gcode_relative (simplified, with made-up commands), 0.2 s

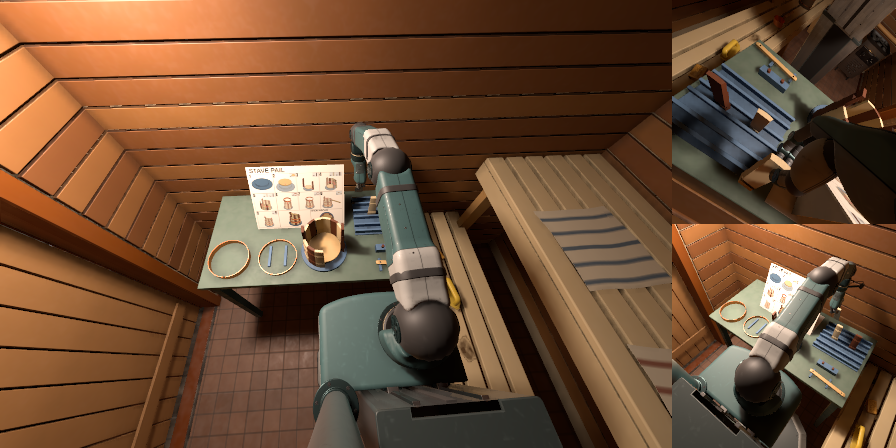R 706 11 987, 43 -8 -90, -90 9 -43, 7, tips 15 36 123, 23 58 125, 6 58 125. Base. Head -4 58. Camera 9 168 1744, 53 -4 -85, -7 -100 0

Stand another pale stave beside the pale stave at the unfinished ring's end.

G91 G1 X-7.4 Y0.6 Z46.8 A0.0 B-0.9 C0.0 S0.0
